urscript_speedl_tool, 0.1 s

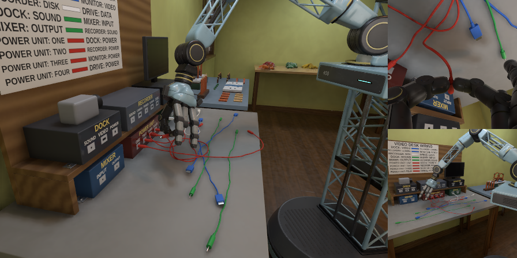R -73 304 742, -22 91 -34, 62 -14 -78, 4, tips 0 -16 158, 30 95 176, 0 11 161, -30 94 176. Camera 421, 1 35 94, 100 -2 0

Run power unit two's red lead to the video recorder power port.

speedl(in_tool([0.067, -0.125, -0.109, 0.22, -0.09, 0.67]), a=5)
rq_move(255)
set_thumb([0.000, 0.000, 0.000])
set_index([0.000, 0.000, 0.000])
set_middle([0.000, 0.000, 0.000])
set_ring([0.000, 0.000, 0.000])
